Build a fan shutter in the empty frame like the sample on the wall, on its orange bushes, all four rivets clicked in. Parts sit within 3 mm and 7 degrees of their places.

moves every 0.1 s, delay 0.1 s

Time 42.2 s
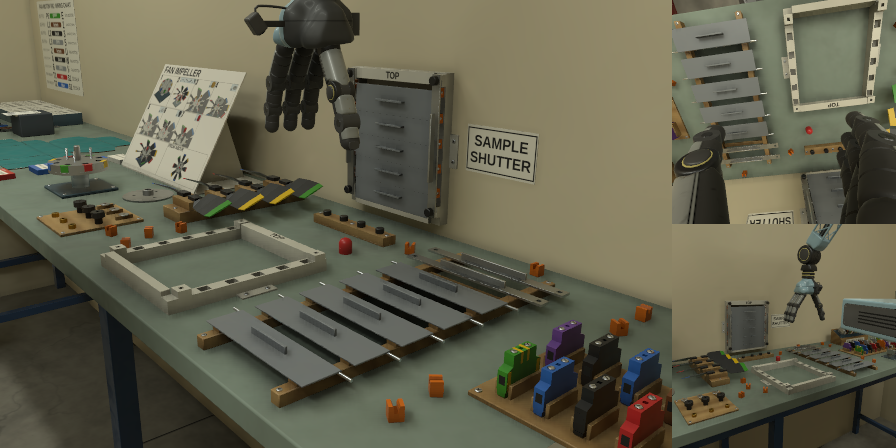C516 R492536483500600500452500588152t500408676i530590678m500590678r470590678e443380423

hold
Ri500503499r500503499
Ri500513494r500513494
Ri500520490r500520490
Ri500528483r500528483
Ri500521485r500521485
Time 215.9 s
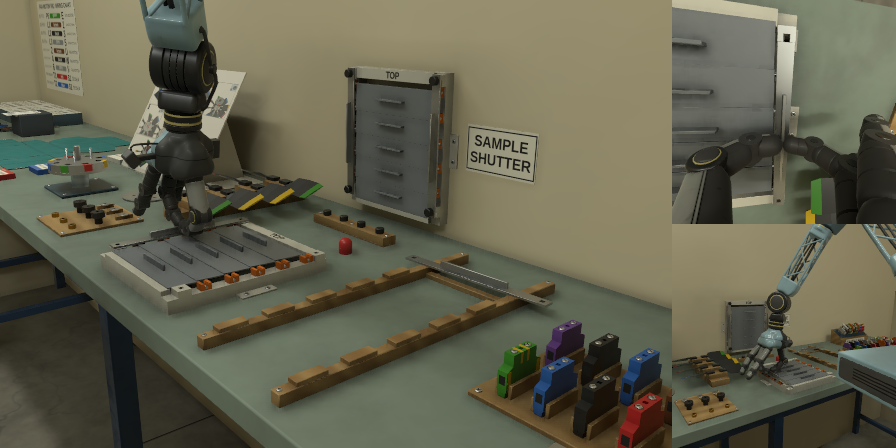C516 R433585519490599511438485577000t500486657i530608670m500509660r470602673e436420448

hold
R500500500
hold
R500501500
R500501500
hold
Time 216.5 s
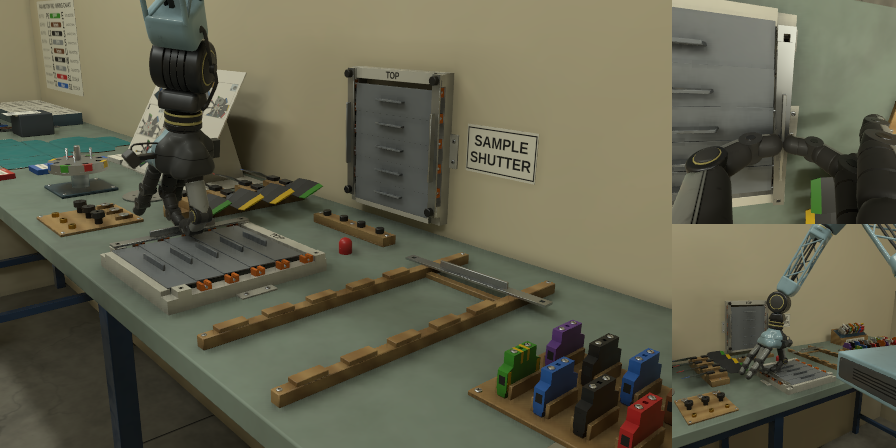C516 R433585519490599511438485577000t500486657i530608670m500509660r470602673e436420448

hold
R500500500
hold
hold
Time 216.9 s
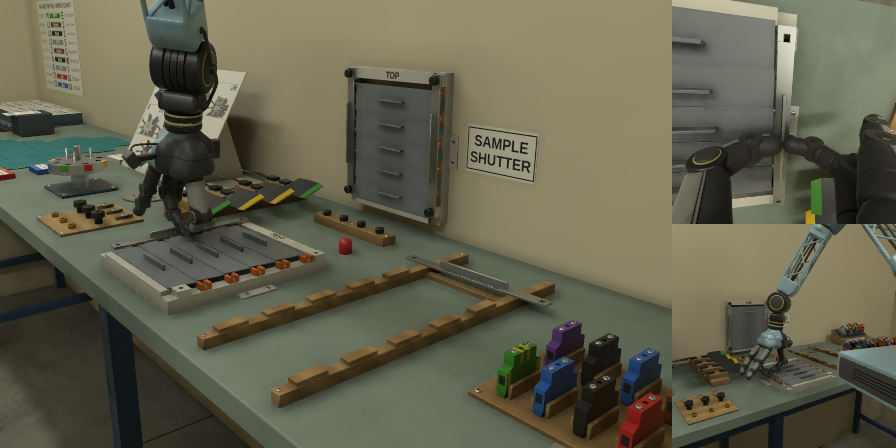C516 R433585519490599511438485577000t500486657i530608670m500509660r470602673e436420448

hold
Ri500503498m500497499
R500499500t500501500i500501499m500499500
Rt500499500i500501500m500501500
hold
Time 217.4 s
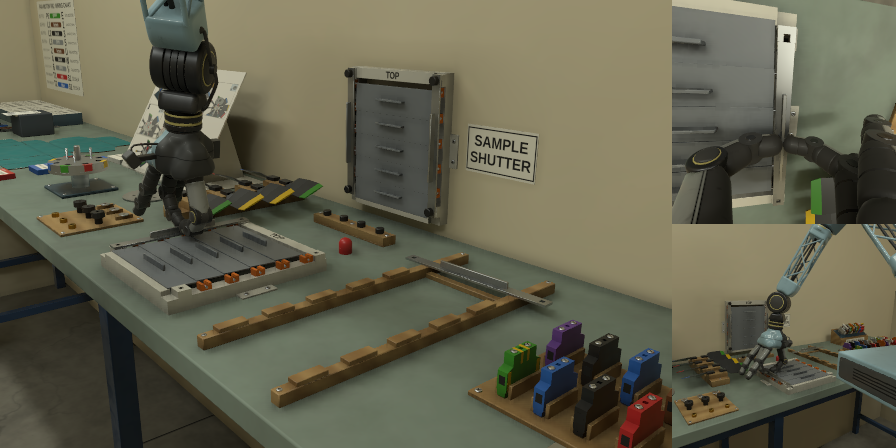C516 R433585520490599511438485577000t500486658i530608670m500509661r470602673e436420448

Ri500501499m500501499
Rt500498499i500500501
Rt500496500i500497502m500503500
Rt500494500i500505497m500507500r500507496
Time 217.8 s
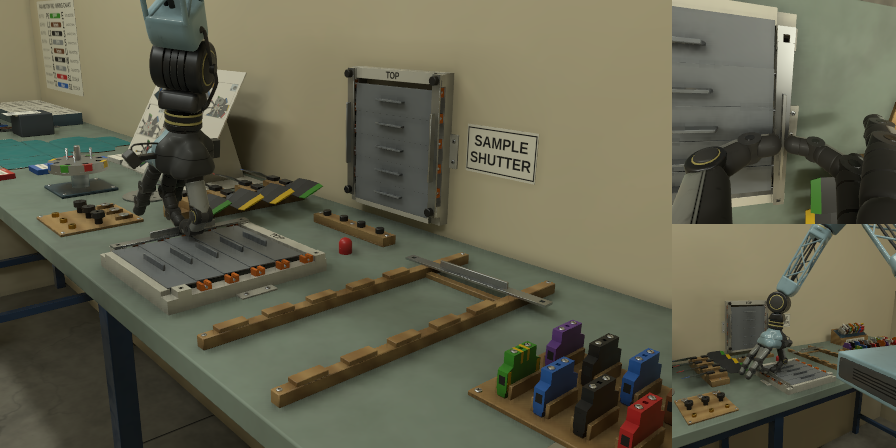C516 R433585520490599511438485577002t500484658i530609670m500510660r470602673e436420448

Rt500496500i500511492r500514491
Rt500499500i500511492r500517489
Ri500509493r500513490
Ri500506494r500509493
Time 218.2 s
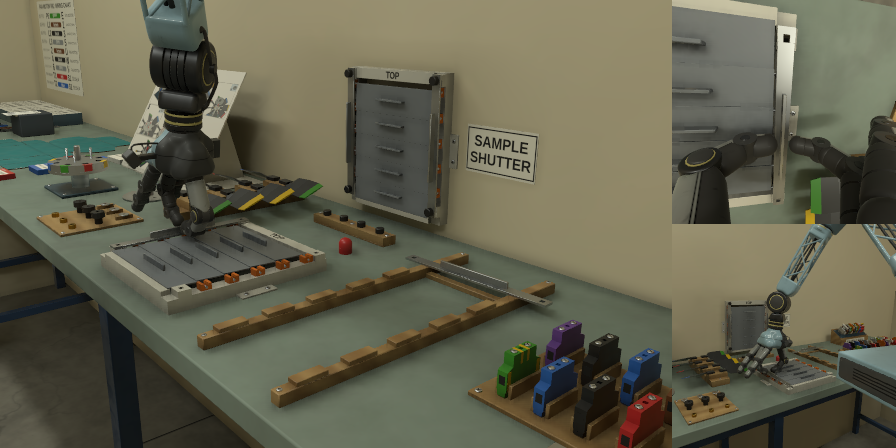C516 R433585520490599511438485577013t500480657i530616664m500517660r470615665e436420448

R500499500t500499501i500506495m500501500
R500494500i500505496r500504497
R501486499t500499500m500501500
R508477496500503500500
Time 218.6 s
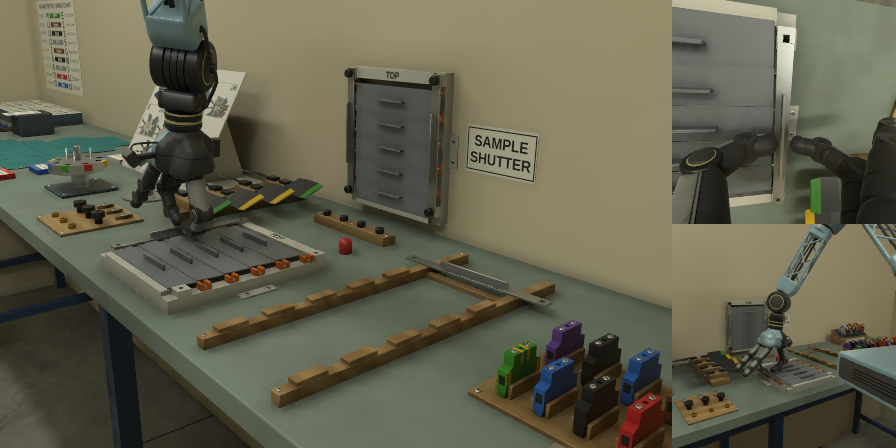C516 R433584520490599511438485577014t500480658i530622660m500518660r470624658e436419448

R517473493499507499500
R532478488499513499500
R545487483499517500500
R555494478499521500500
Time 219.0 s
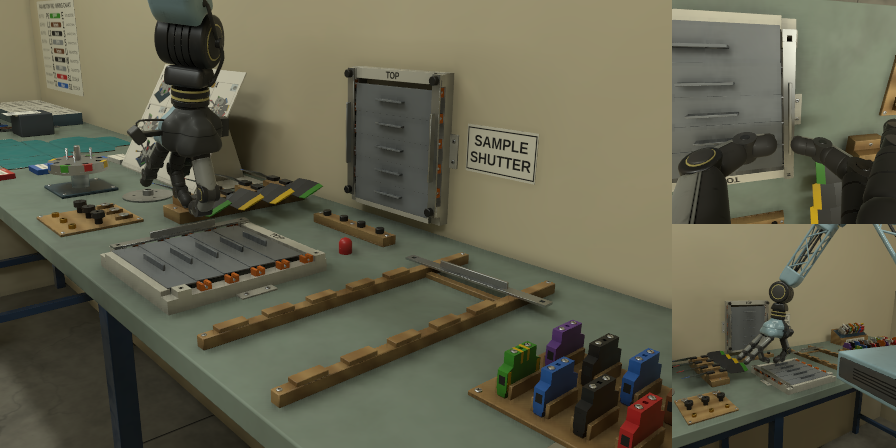C516 R440575517492599512445486582015t500479658i530625657m500518660r470624658e432414440

R559495477499523499500
R558494478499523499500
R559495477499523499500
R559497476498523499500
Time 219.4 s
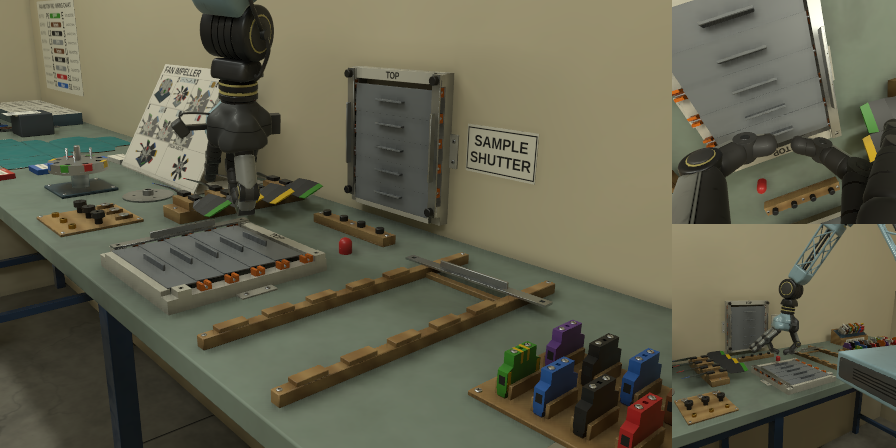C516 R465572507496599512476487596015t500479658i530625657m500518660r470624658e436414432

R559497477498523499500
R558498478498523500500
R559500477499523500500
R559501477499523499500
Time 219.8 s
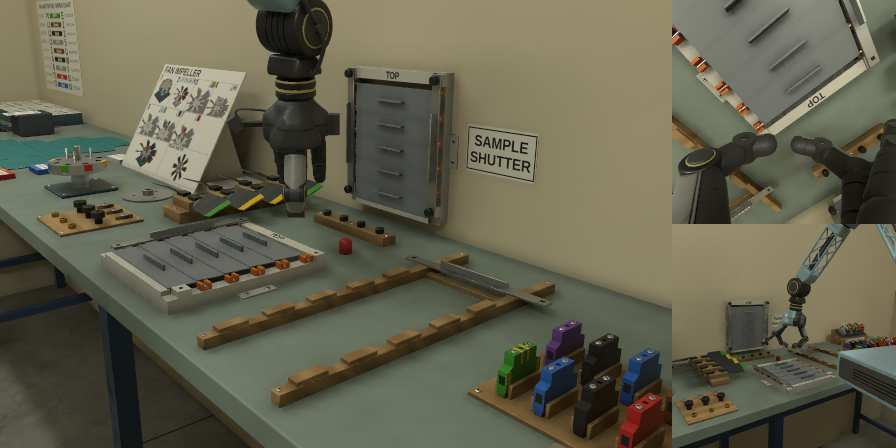C516 R487571499500599511505489599015t500479658i530625657m500518660r470624658e440416431

R558501477499523499500
R558502477498523499500
R559503477498523500500
R558505477498523500500
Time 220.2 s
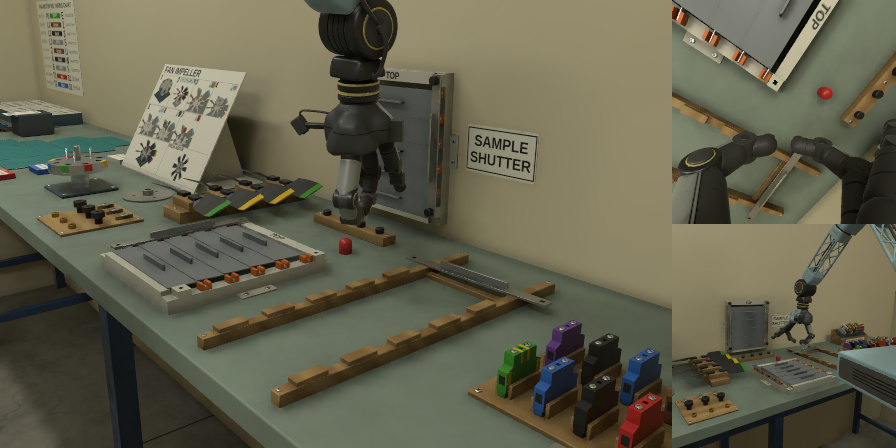C516 R514572488503600508541492591015t500479658i530625657m500518660r470624658e449423431

R558505477499523500500
R557505478499522499500
R553506479499520499500
R542513484499516500500
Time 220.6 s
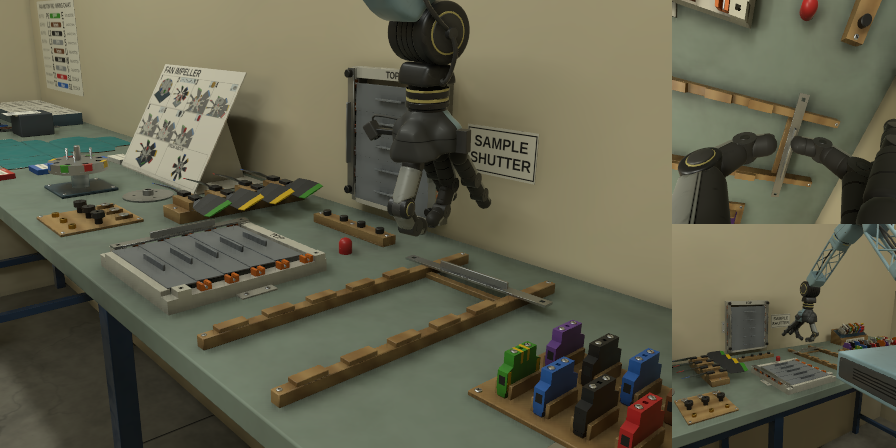C516 R535573480504600506565493576015t500479658i530625657m500518660r470624658e456430432

R530520488499512500500
R516523493500507499500
R506521498
R501512500500500499500
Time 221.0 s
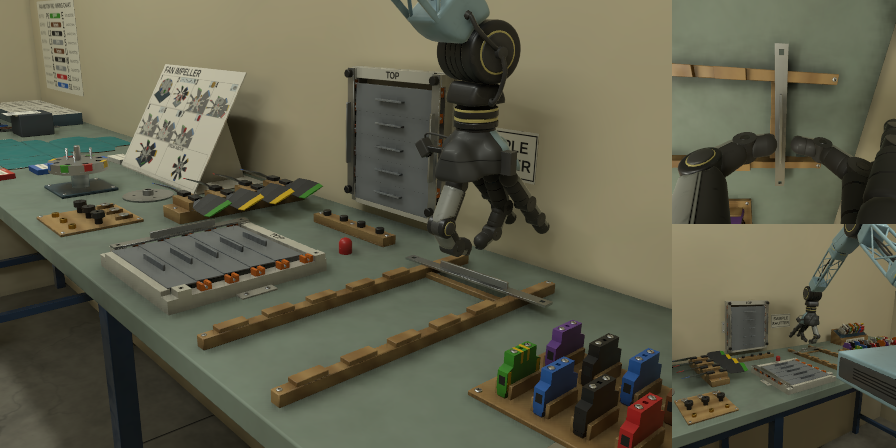C516 R548581475504600504578495563015t500479658i530625657m500518660r470624658e464439433

R500506500
hold
hold
hold
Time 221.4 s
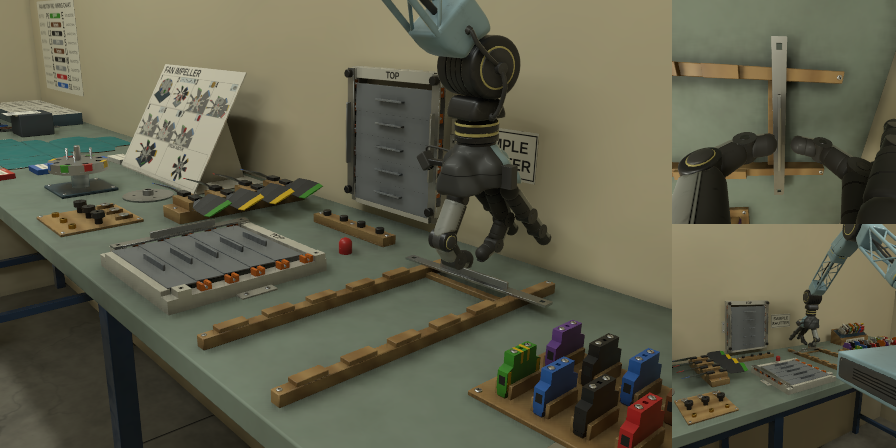C516 R549584475505600504578494562015t500479658i530625657m500518660r470624658e465441434

hold
hold
R499505497500498500500
R499510495500496500500t500502500m500498500
R500513496t500505500m500495500
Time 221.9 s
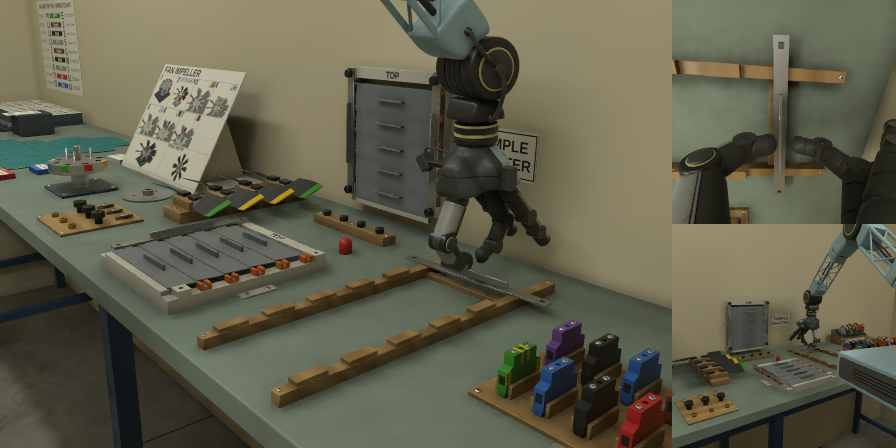C516 R548586474505600504576494565015t500479658i530625657m500518660r470624658e466442433

R500511499m500495500
R500507501t500504500m500495500
Rt500504500m500495500
Rm500495500
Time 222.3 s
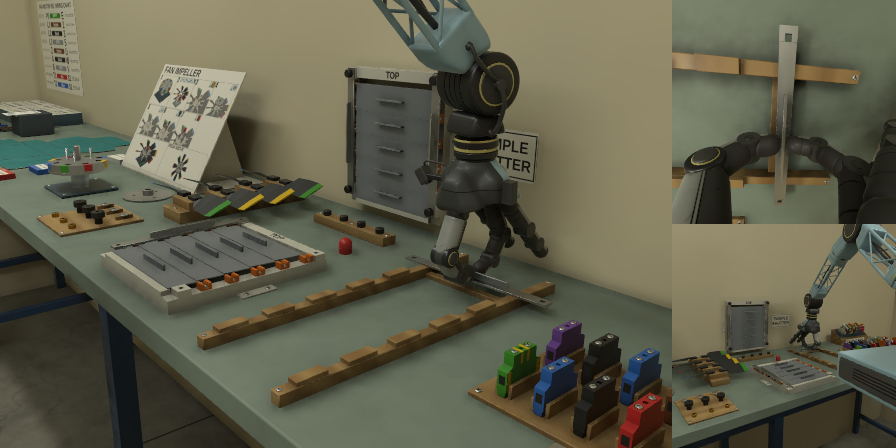C516 R548589474504600504576494565005t500484658i530625657m500513660r470624658e467443433

Rt500503500m500495500
Rt500499500m500499499
Rt500501499i500499501m500497498r500499500
Rt500502498i500495504m500494496r500496503
Rt500504498i500493506m500492496r500493506
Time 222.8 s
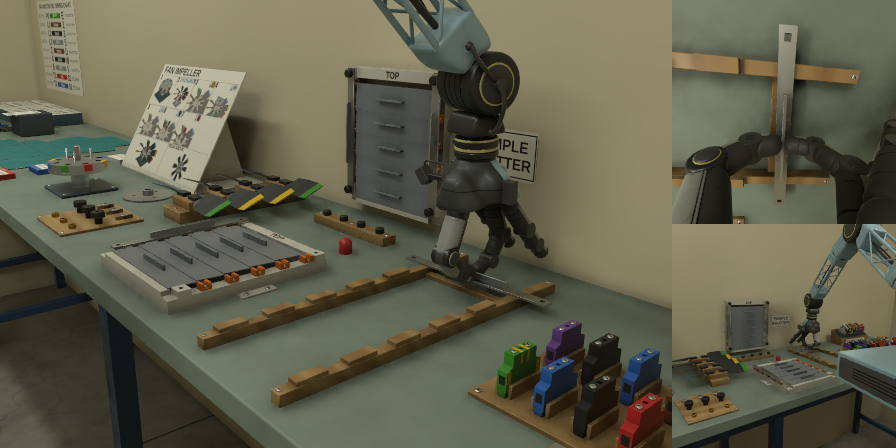C516 R548589474504600504576494565001t500486658i530624657m500510660r470622660e467443433

Ri500493506m500493496r500493506
Rt500504498i500492506r500494504
Ri500492506r500494504
Ri500492506m500493497r500495503
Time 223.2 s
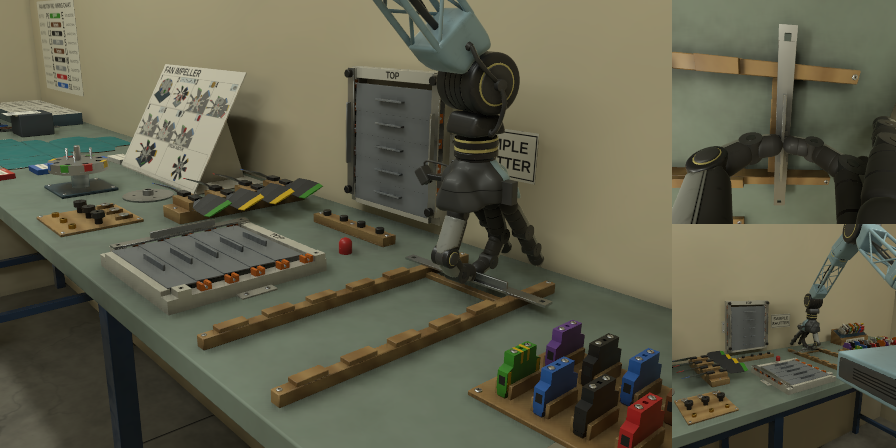C516 R548589474504600504576494565000t500486657i530615665m500509660r470611668e467443433

R500499500i500492505m500494497r500493504
R500493500i500493504r500493504
R498484500500501500500t500503499i500496502m500495498r500493504
R493473500501506500500i500495503m500496498r500494503
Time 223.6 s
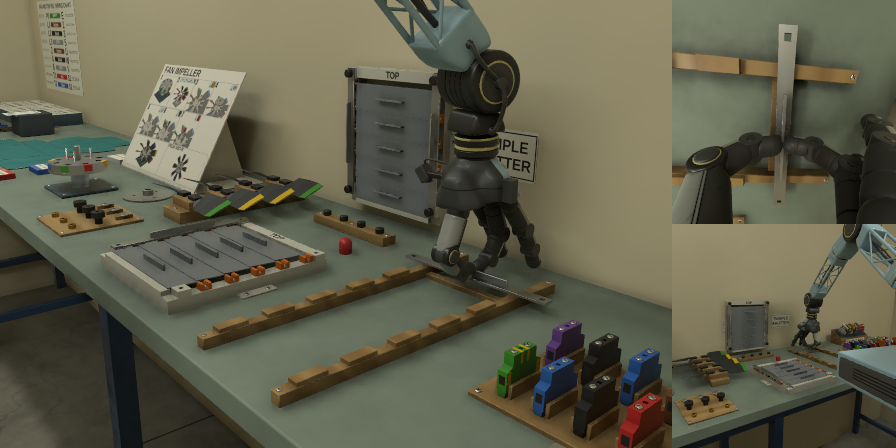C516 R548588474504600504576494565000t500486657i530605671m500509660r470604672e467443433

R484467500500512500500i500495503
R470473500500523500500i500496502
R458482501500534500500i500499500
R450491501500541501500
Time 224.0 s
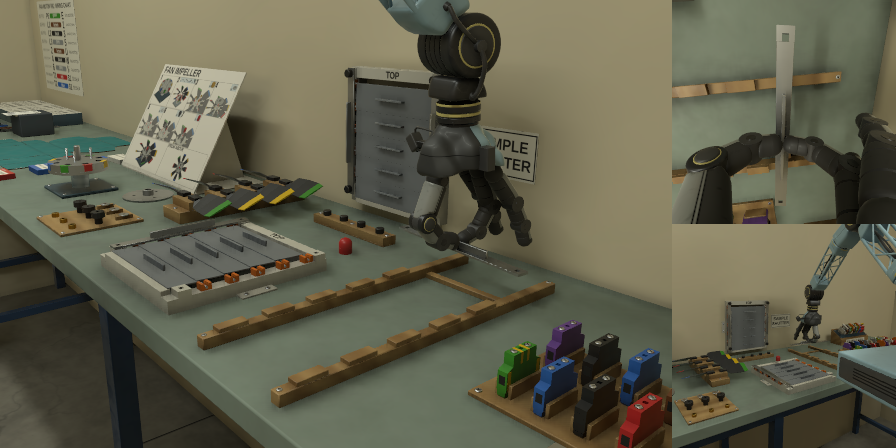C516 R537576474506600503592493539000t500486658i530600674m500509660r470599674e455430436

R447493501500542501500i500500499r500501499
R444496501499542501500t500502499r500502499
R442496502499540501500i500501500m500496498
R440498502500537501500r500502499
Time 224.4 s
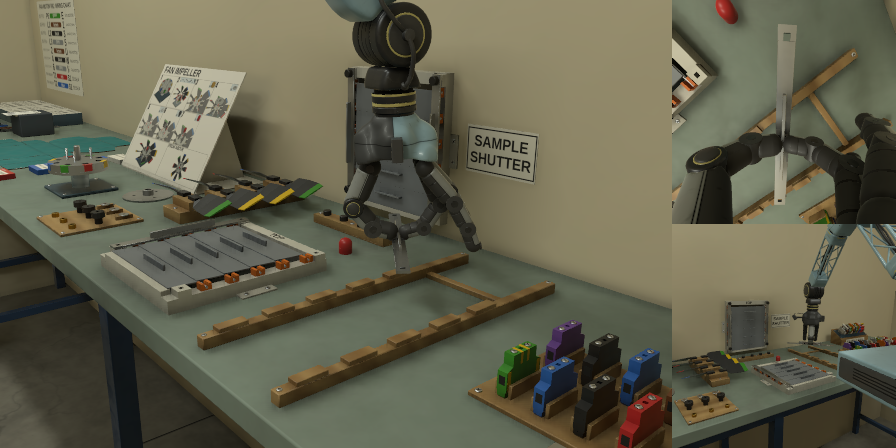C516 R515574474506600499598494481000t500486658i530601673m500509660r470601674e438420446

R440500501500534501500
R437503501499530501500
R436505502499527501500
R438506502499523501500
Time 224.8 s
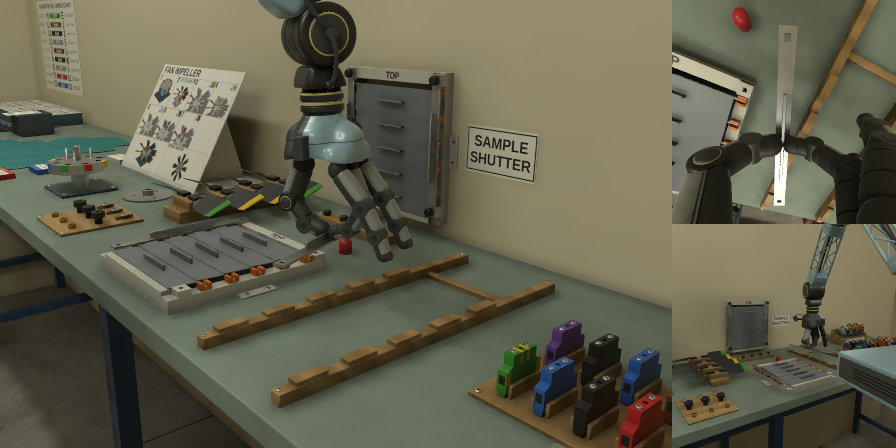C516 R493575474505600497583494445000t500486658i530602673m500509660r470601673e426415450

R443506501500520501500i500501499r500501499
R454510501500515501500
R467514502500511500500
R482518501499506500500
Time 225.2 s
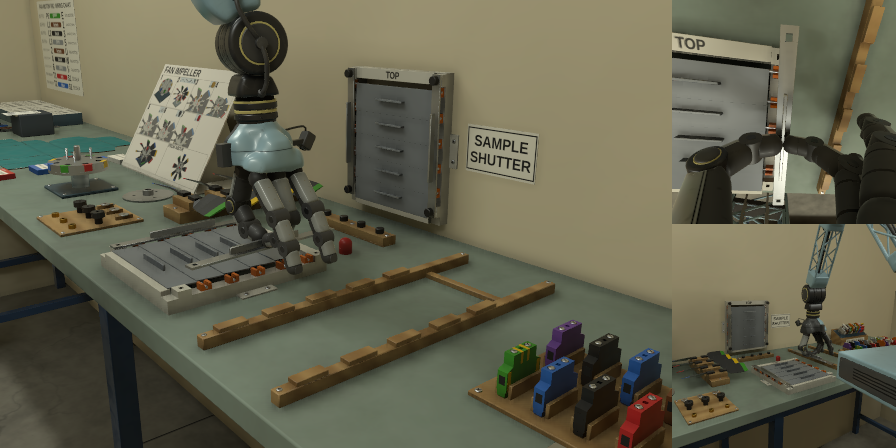C516 R472578475504600496566495425000t500486658i530602673m500509660r470602672e413411454

R492519500499503501500
R499513500
R501506500
hold
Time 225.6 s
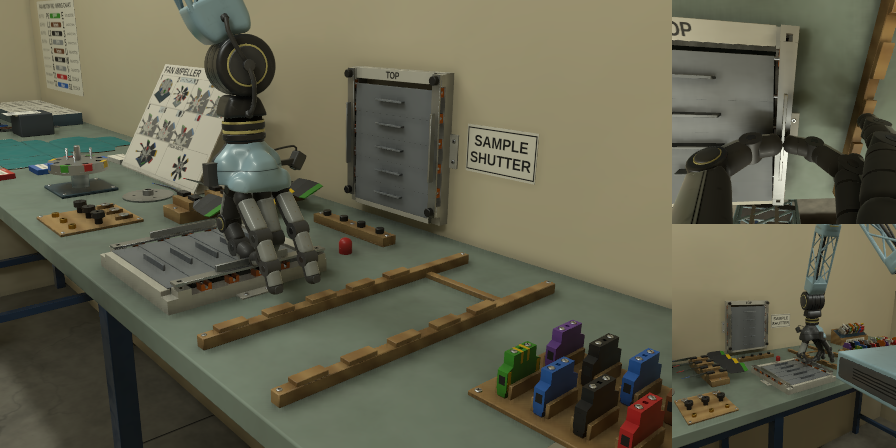C516 R469584475503600495562494422000t500486658i530603672m500509660r470602672e414414459

hold
hold
hold
hold
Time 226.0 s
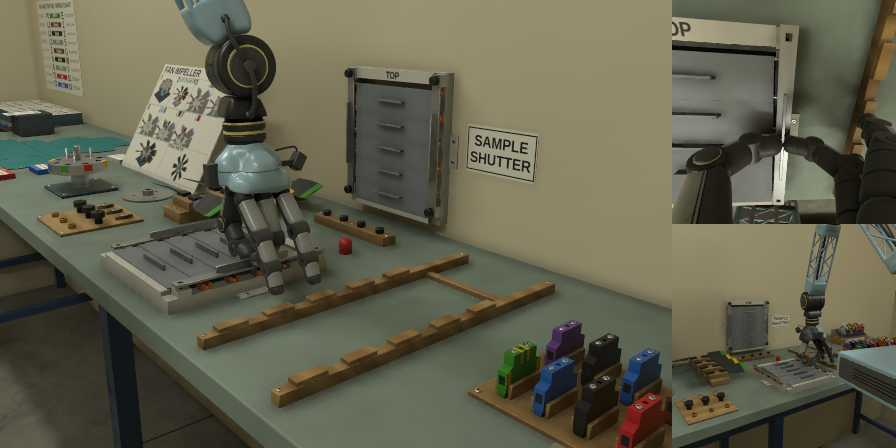C516 R469584475503600495562494422000t500486658i530603672m500509660r470602672e415414459

R500501501
R500503501500499500500
hold
hold
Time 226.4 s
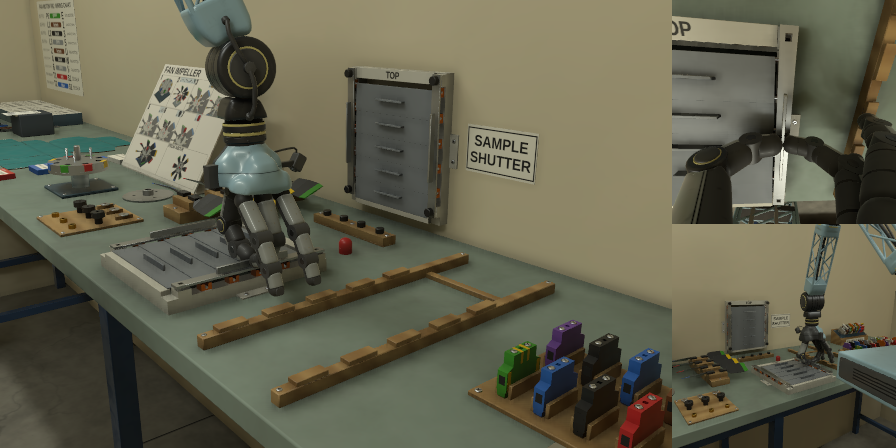C516 R469585475503600495563494422000t500486658i530603672m500509660r470602672e415414459

R500500500
R500501500
hold
R500501500
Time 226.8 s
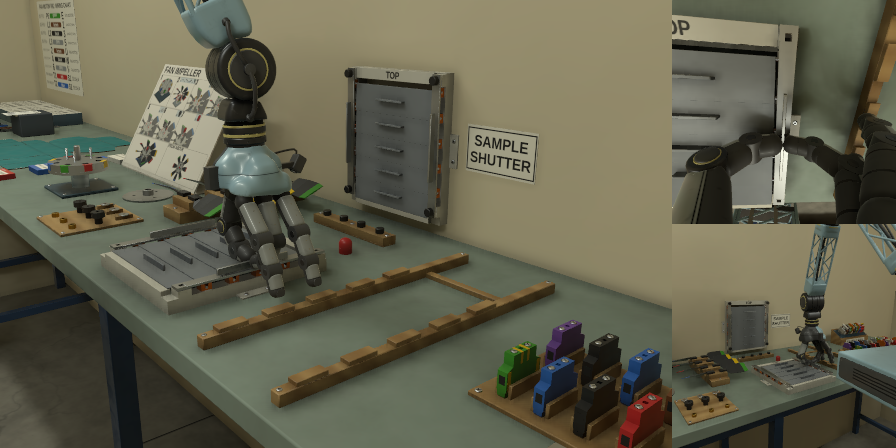C516 R469585475503600495563494423000t500486658i530603672m500509660r470602672e415414459

hold
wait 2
R500500500
R500499500m500497498
Rt500501500m500499500
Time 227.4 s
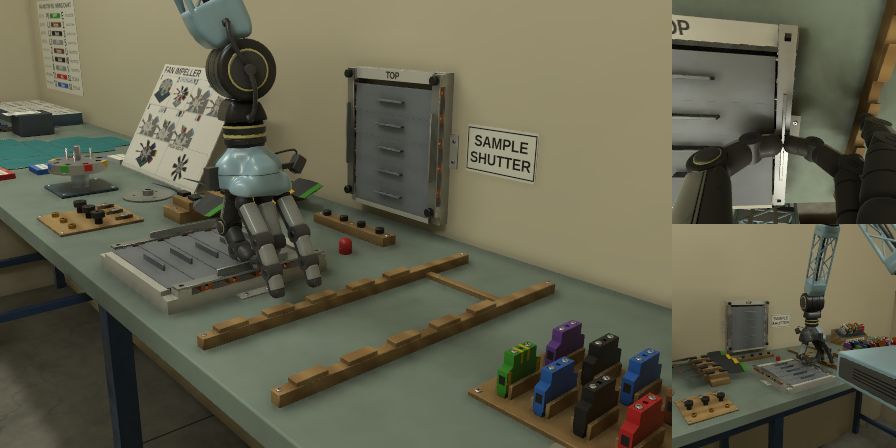C516 R469586475503600495563494423000t500486658i530603672m500509660r470602672e415414459

Rt500499500m500501500
hold
Rt500499500
Rt500498500m500501500
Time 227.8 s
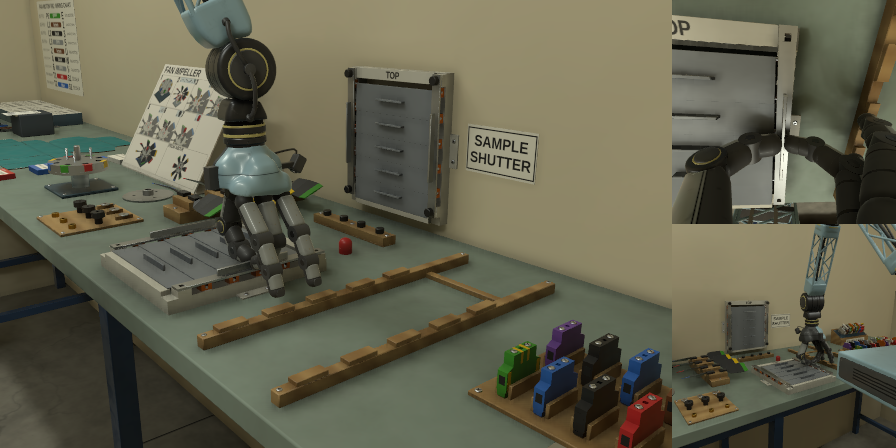C516 R469585475503600495563494423002t500485658i530603672m500511661r470602672e415414459

Rt500496500m500503500
Rt500494499i500507496m500508499r500507496
Rt500496500i500514491m500507500r500513492
Rt500498500i500516489m500504500r500517489
R500499500i500514490m500501500r500514490
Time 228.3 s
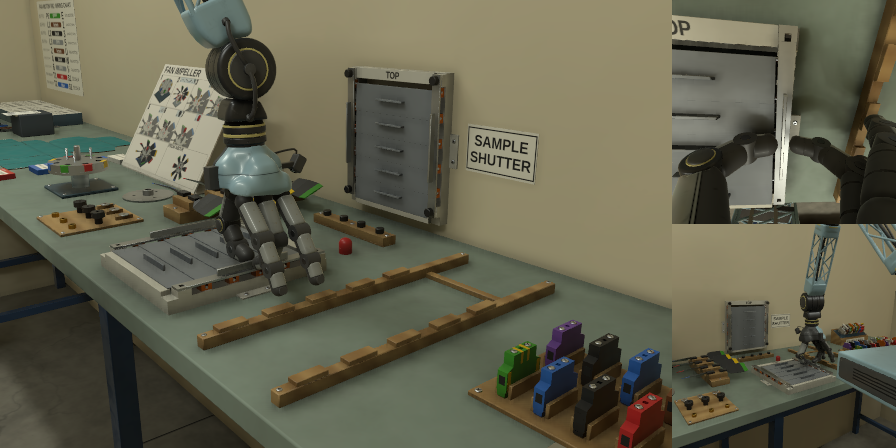C516 R469585475503600495563494423014t500480658i530612667m500517660r470611667e415414459

R500493500t500497500i500509493m500504500r500509493
R500485500500499500500t500495500i500505496m500506500r500505496
R503476503500493500500i500502498r500503497
R506474508500486500500
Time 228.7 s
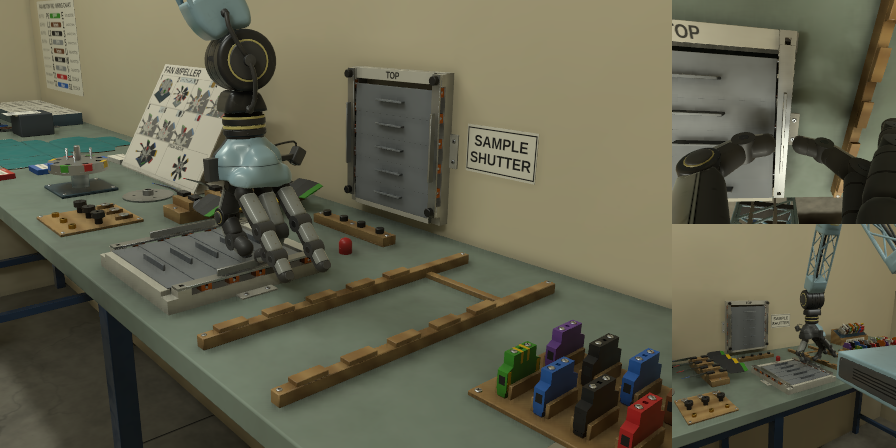C516 R469581475503600495564494423021t500477658i530624658m500521660r470624658e413413458

R511480515500475500500
R513490520500466500500i500503497r500505496
R517496524500460500500r500505496
R518497526500458500500
